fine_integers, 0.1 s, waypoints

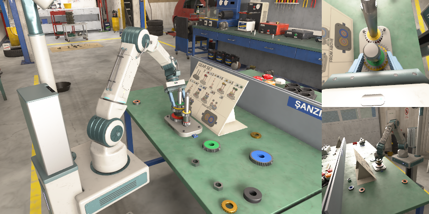R 519 66 119, -14 -55 -82, -97 25 0, 60. Base. Camera -276 -767 644, 56 70 -43, 77 -63 -2
51905,6571,11881,16088,-20672,4997,5990,0,0,0

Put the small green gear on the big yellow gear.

51893,6597,11916,16084,-20685,5000,6890,0,0,0
